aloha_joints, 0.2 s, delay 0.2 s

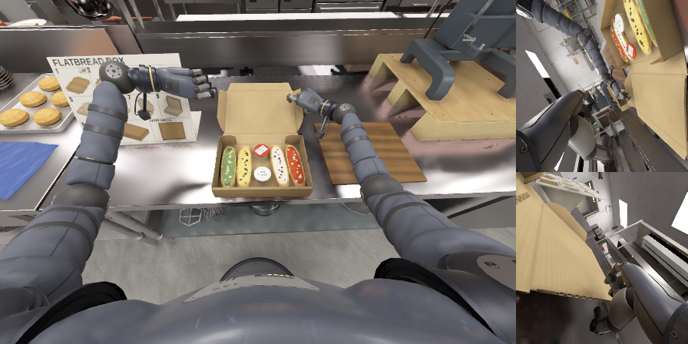R joints 44 21 -17 52 98 -44 -101, 765 -208 51, 69 26 -67, 30 75 60, 30, tips 16 16 107, 16 78 108, 6 44 74, -10 40 66, -21 39 60. L joints 50 29 -23 82 102 -69 -134, 660 117 229, 78 -56 -27, 59 80 6, 31, tips 16 -15 107, 16 -78 108, 6 -44 74, -10 -40 66, -21 -39 60. Torso joints 729. Base. Head -4 57. Camera 121 -5 537, 54 -4 -84, -7 -100 0
[0.865, 0.513, -0.408, 1.428, 1.777, -1.210, -2.333, 0.32, 0.016, -0.015, 0.107, 0.016, -0.078, 0.108, 0.006, -0.044, 0.074, -0.010, -0.040, 0.066, -0.021, -0.039, 0.060, 0.762, 0.363, -0.293, 0.915, 1.716, -0.766, -1.766, 0.31, 0.016, 0.016, 0.107, 0.016, 0.078, 0.108, 0.006, 0.044, 0.074, -0.010, 0.040, 0.066, -0.021, 0.039, 0.060, 0.729, 0.000, 0.000, 0.000, -0.071, 0.994]

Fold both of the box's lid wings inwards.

[0.864, 0.513, -0.408, 1.428, 1.777, -1.210, -2.333, 0.32, 0.016, -0.016, 0.107, 0.016, -0.078, 0.108, 0.006, -0.044, 0.074, -0.009, -0.040, 0.066, -0.021, -0.039, 0.060, 0.772, 0.356, -0.342, 0.937, 1.646, -0.722, -1.714, 0.31, 0.015, 0.015, 0.108, 0.016, 0.078, 0.107, 0.006, 0.044, 0.074, -0.010, 0.040, 0.066, -0.021, 0.039, 0.060, 0.729, 0.000, 0.000, 0.000, -0.070, 0.994]
